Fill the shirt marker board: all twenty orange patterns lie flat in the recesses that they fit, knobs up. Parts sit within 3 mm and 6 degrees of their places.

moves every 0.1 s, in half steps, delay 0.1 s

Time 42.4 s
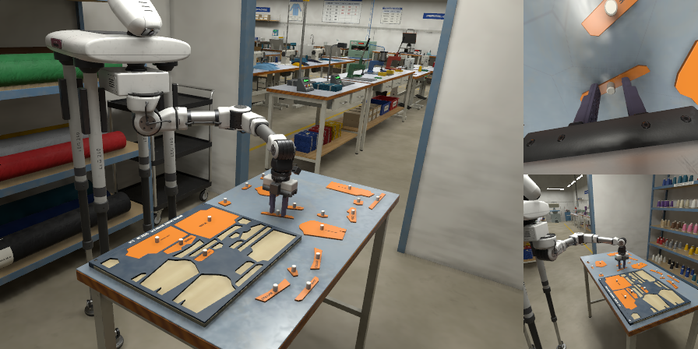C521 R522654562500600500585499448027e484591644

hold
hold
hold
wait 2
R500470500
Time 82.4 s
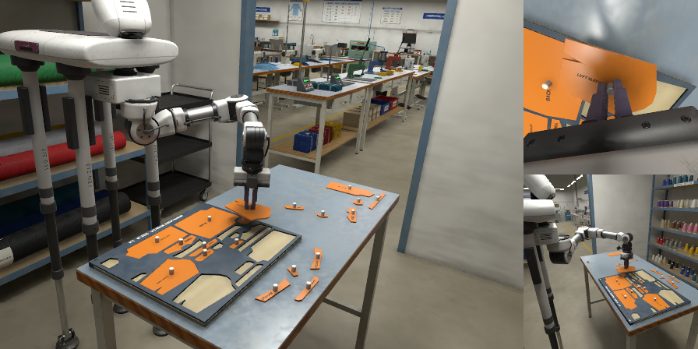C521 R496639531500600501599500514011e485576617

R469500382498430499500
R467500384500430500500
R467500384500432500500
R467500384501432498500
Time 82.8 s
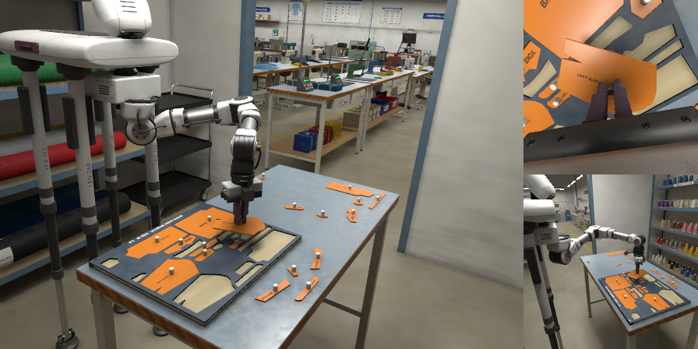C521 R489639505499600501579500562011e488574592

R469500382501432498500
R469502382498432499500
R467502384498432499500
R469502388500434497500
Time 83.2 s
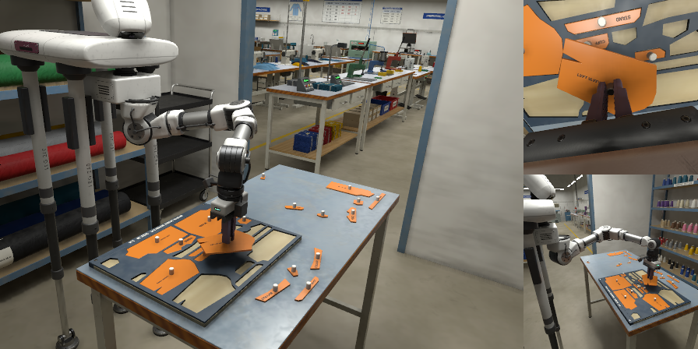C521 R481639479499600500538500592011e483574566

R472502393501438498500
R480502421500454500500
R487502453498472499500
R495500481498486499500
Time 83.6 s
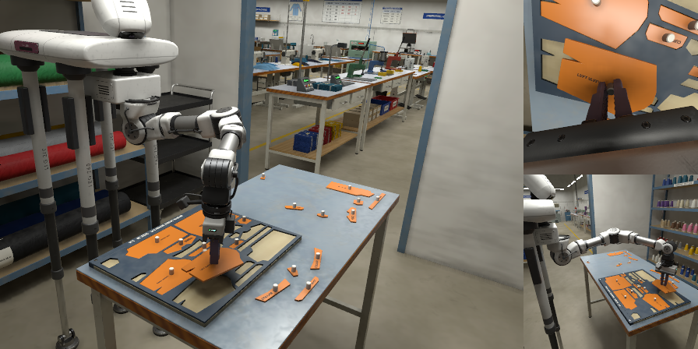C521 R476639459499600500499500600011e475575548

hold
hold
hold
hold
hold
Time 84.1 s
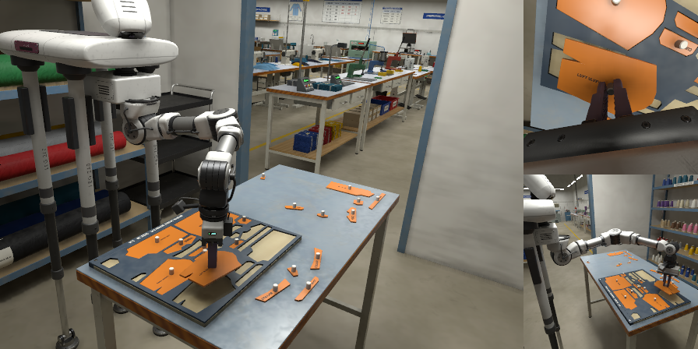C521 R475639458500600500496500600011e475575548

R491516467
R481534439498500499500
R482544453
R494542485
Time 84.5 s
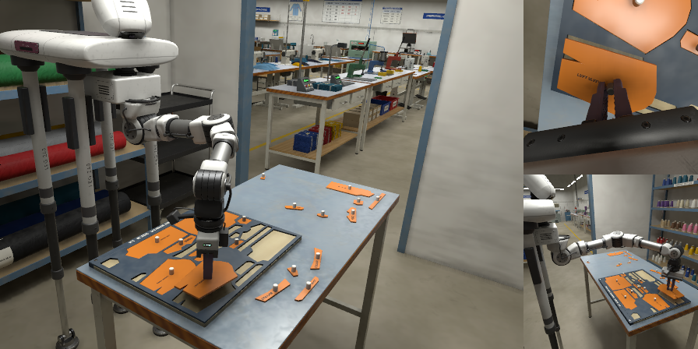C521 R472645449500600500496500600011e470580539

R501528498
R498516499
R498506499
hold
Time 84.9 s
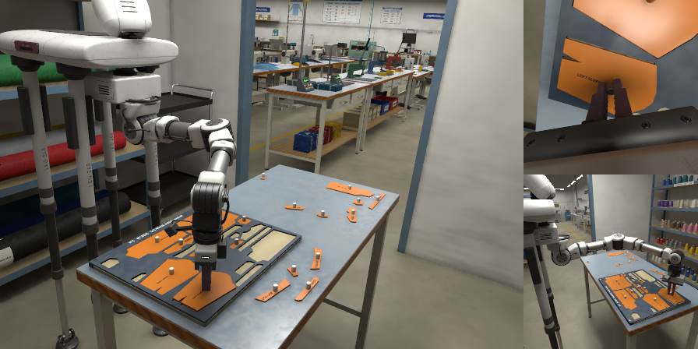C521 R473649449500600499495501600011e470582539

hold
R500500500
R500502500
R500508500
R500512500
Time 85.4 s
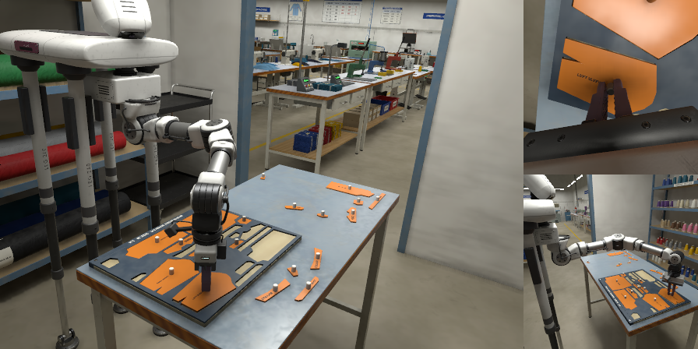C521 R473650449500600499496501600011e470582539

hold
hold
R500504500500500500523
hold
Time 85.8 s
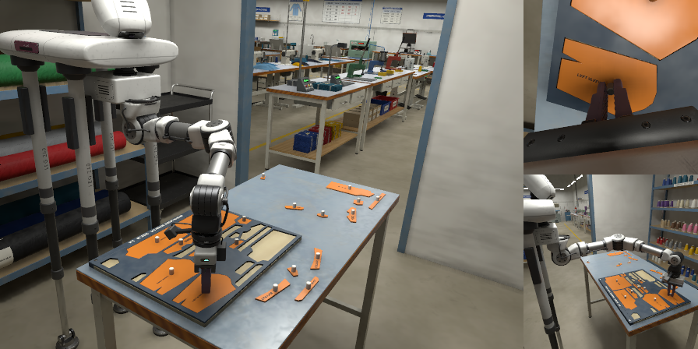C521 R473651449500600499496501600011e470583539

hold
hold
hold
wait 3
R500474500
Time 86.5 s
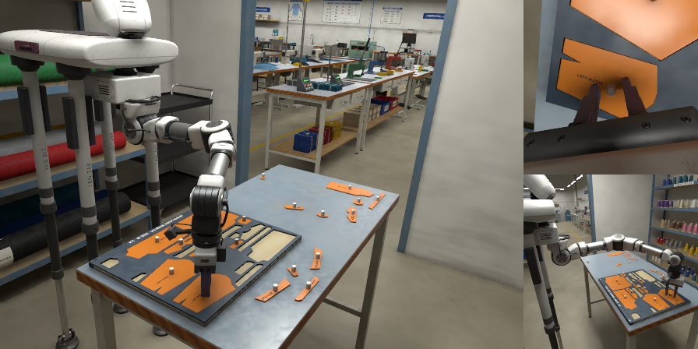C521 R473651449500600499496501600034e470583539

R503452503500502500500
R515452507500510500500
R533468517500522500500
R567482533500544500500
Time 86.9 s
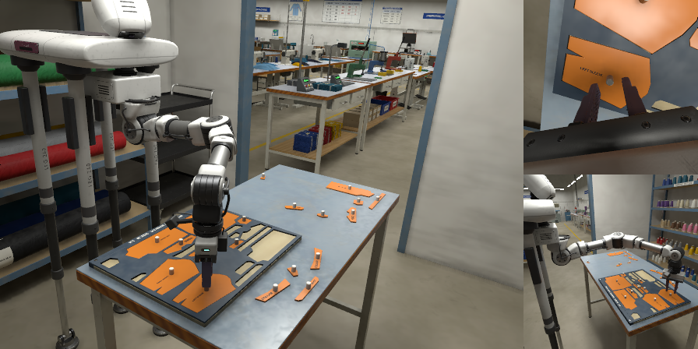C521 R475643450500600499501501600034e471579541

R595488546502564501500
R608494555502574501500
R611498554500578500500
R613502556500580500500
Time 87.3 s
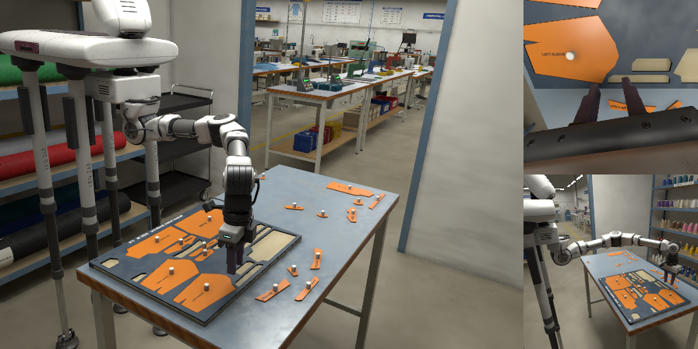C521 R495640460500600500547500588034e477580550

R611504557500578500500
R610506556500576500500
R602508552500572500500
R576512538500554500500
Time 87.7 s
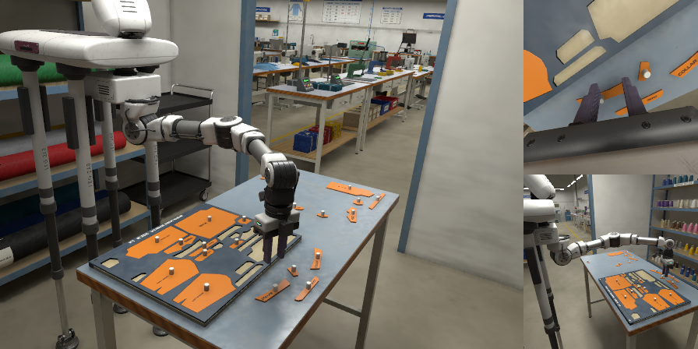C521 R520641473500600500588500548034e480584554

R546516523500534500500
R521510510501516498500
hold
hold
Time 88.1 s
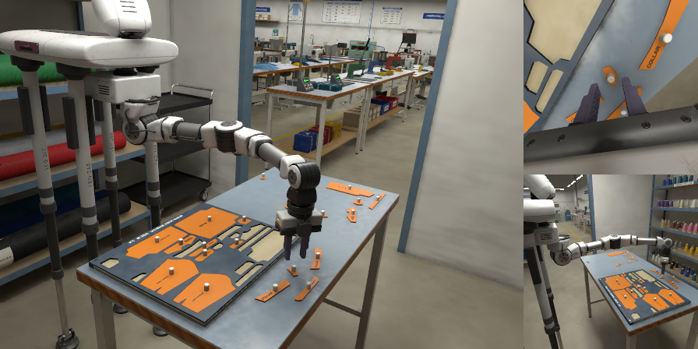C521 R528644477500600500596500527034e479586553

R500500500500500500500
hold
hold
R498526499498500499500
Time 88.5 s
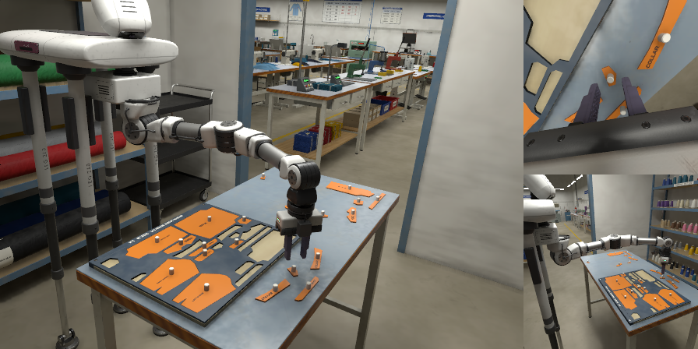C521 R529644477500600500596500527034e479586553

R498550499497500497500
R498548499
R498530499
R500516500
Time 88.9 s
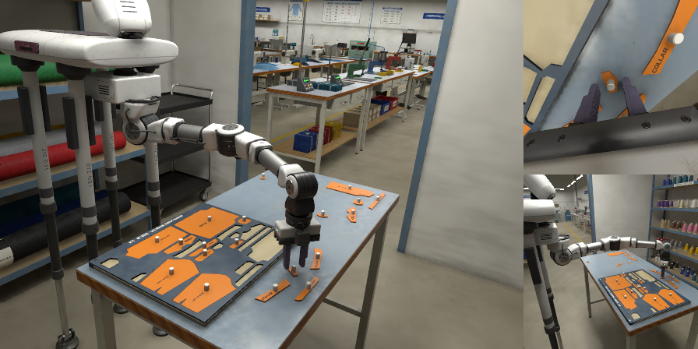C521 R528652477501600499596499527034e480590554

hold
hold
R500498500500500500466
hold
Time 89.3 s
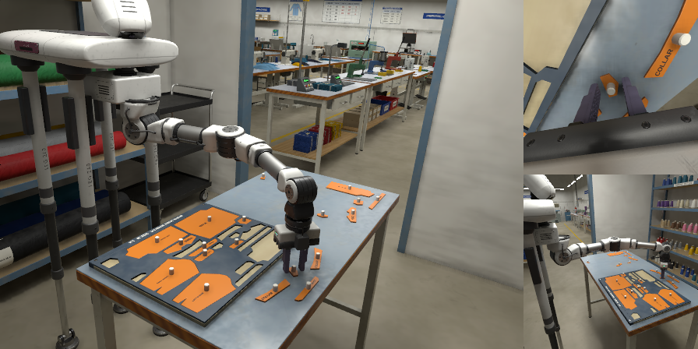C521 R528653477501600499596499527034e480590554

R500500500
hold
hold
hold
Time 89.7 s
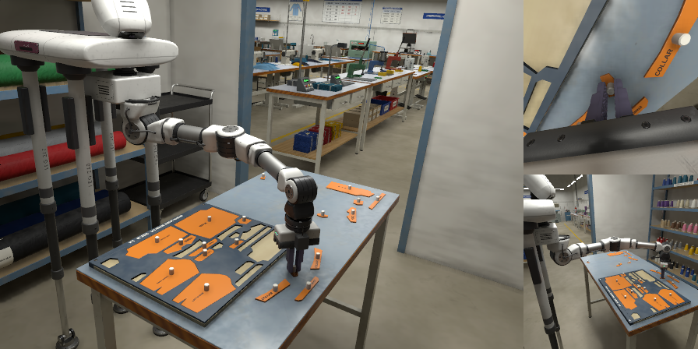C521 R528653477501600499596499527011e480590554

hold
hold
R500470500
R497444500500502500500
R486438507500508500500
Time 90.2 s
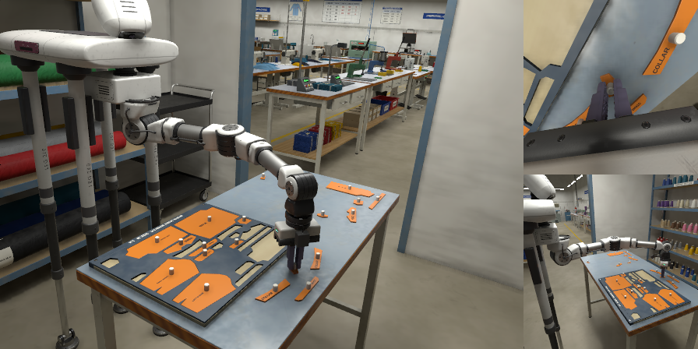C521 R528647477501600499596499527010e480587554

R470450514500516500500
R440464525500532500500
R412476539502546501500
R398486547500554503500
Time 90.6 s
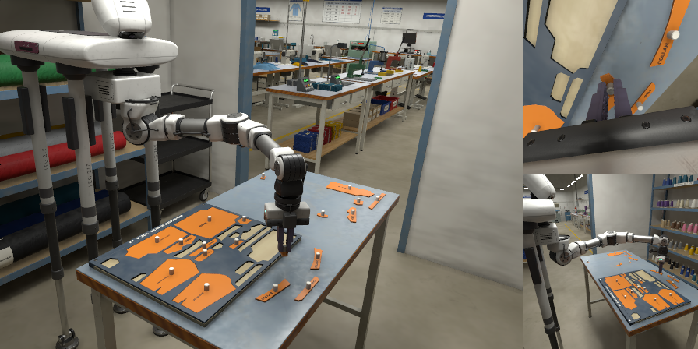C521 R516639482502600499600498504010e485580568

R392494548500558503500
R392500548500558503500
R392504548502558501500
R393506546502556501500
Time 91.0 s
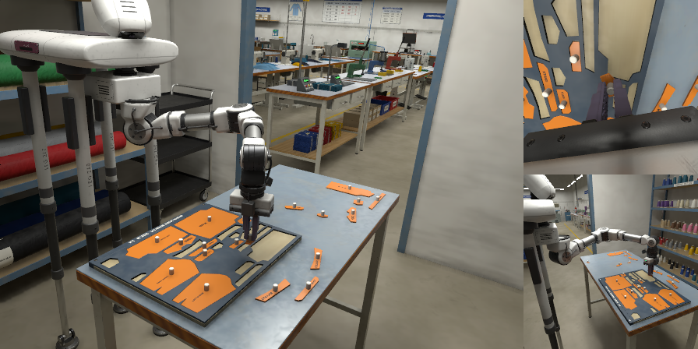C521 R493639493502600499592498462010e487576584

R400510544503552503500
R426516532502538504500
R455522519500524503500
R478532508
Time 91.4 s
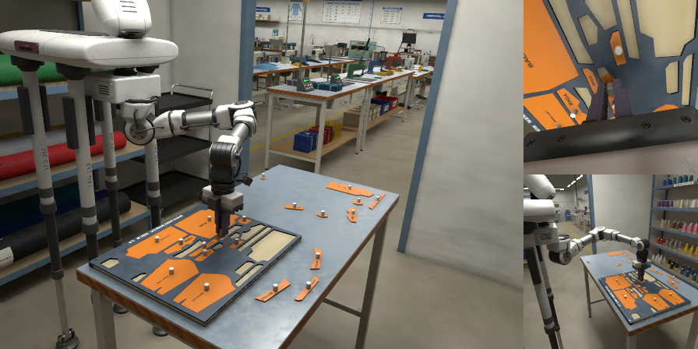C521 R477642500501600500577499437010e488577590

R493538502500504500500
R498530499
R500518500
hold
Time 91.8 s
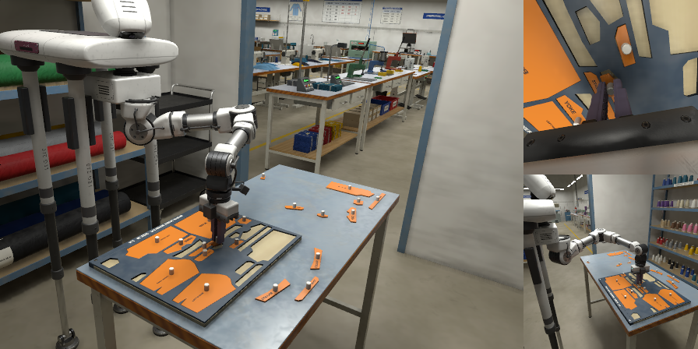C521 R476649500501600500576499435010e489580589

R500502500
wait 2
R502502501
R502506501
R502506501
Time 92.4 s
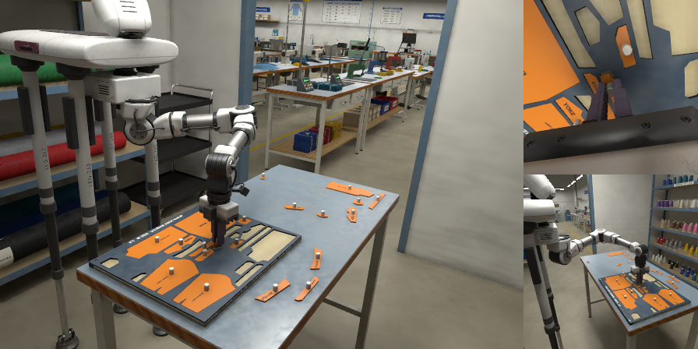C521 R476649501501600500576499435010e489580589

R500504500
R500508500
R500512500
hold
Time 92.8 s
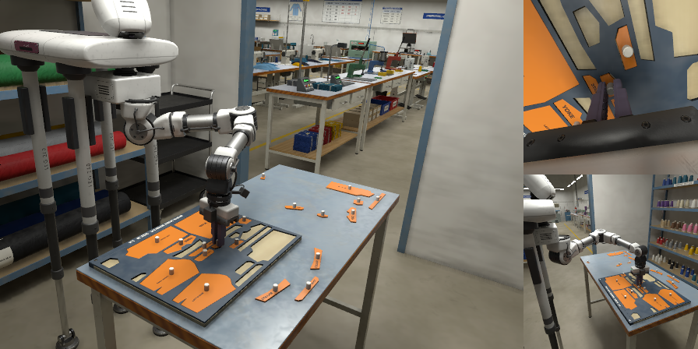C521 R476651501501600500576499435010e489581589

hold
R500502500500500500523
hold
hold
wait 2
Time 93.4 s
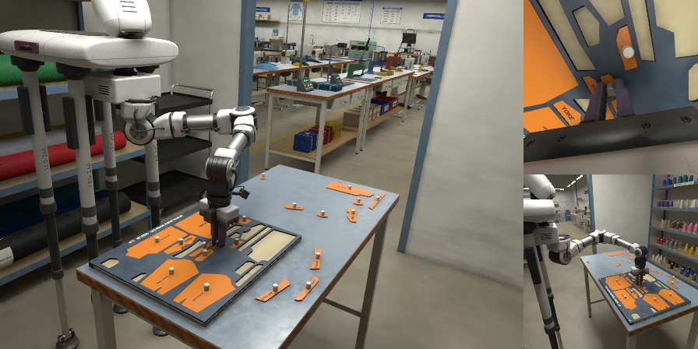C521 R476652501501600500576499435029e489581589

hold
hold
hold
R501472498
R503448503
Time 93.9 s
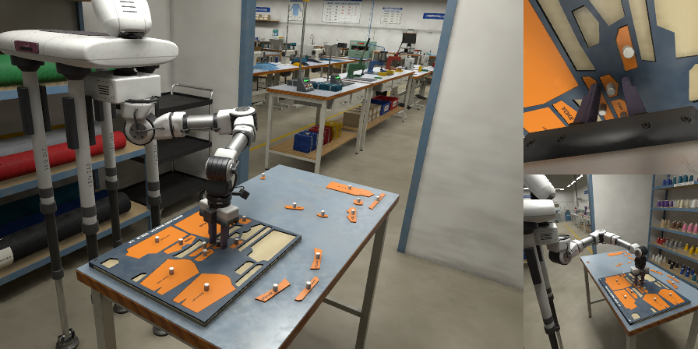C521 R476649500501600500576499435033e489580589

R510452513500496500500e499486517
R524468528500492500500e499490533
R544482553500488500500e498492558
R563488577502482501500
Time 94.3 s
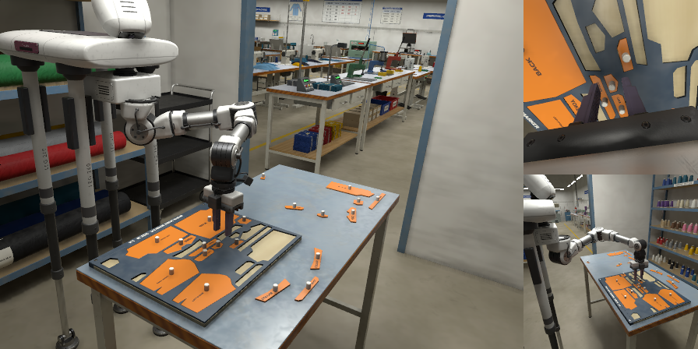C521 R481641507501600500580499440033e488577597

R572492589502478501500
R575496592500478500500
R576500593500478500500
R576500593500476500500
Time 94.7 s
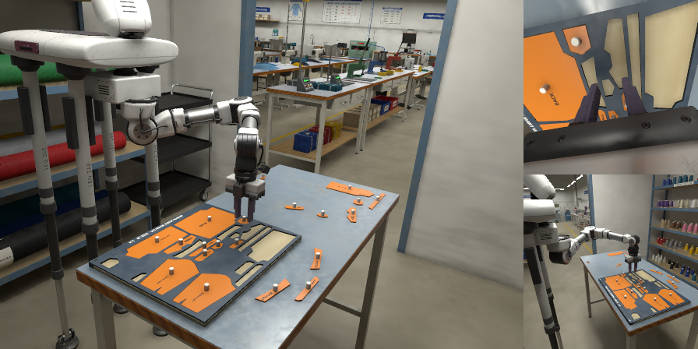C521 R500640530501600500590499456033e485577617

R576502593500476500500
R576502593500478500500
R575500594500478500500
R575500594502478501500
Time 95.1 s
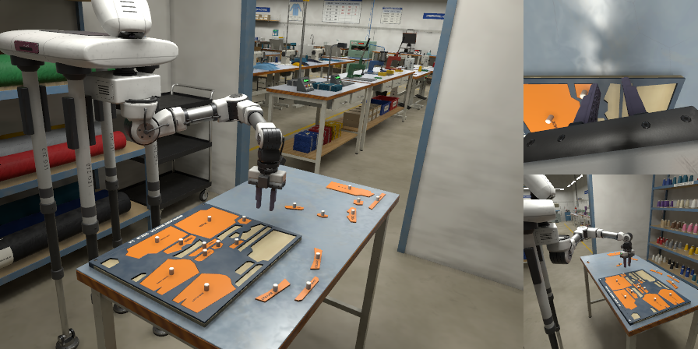C521 R514640548500600499595499470033e480577632

R576502593502478501500
R576506593501478498500
R575508592501478498500
R567508585500478500500
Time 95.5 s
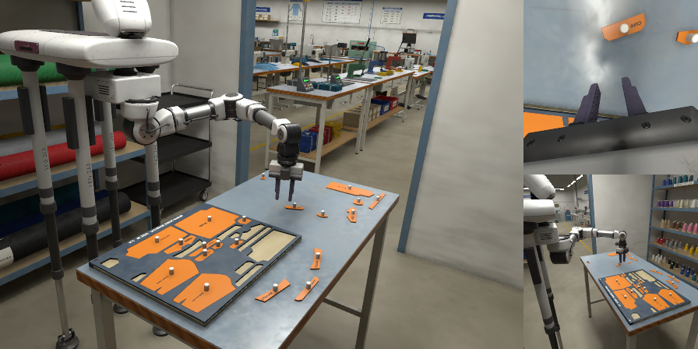C521 R531641568500600500599500486033e476579640

R549512562500484500500
R530514539501490498500
R516510516
R505504504
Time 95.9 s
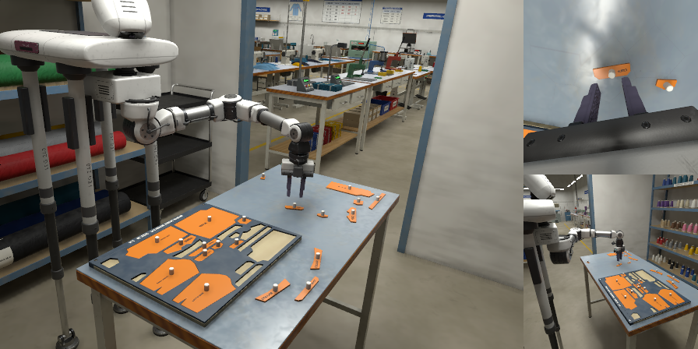C521 R538644578500600500600500495033e475580642

hold
hold
R500526500
R500552503
R499550502
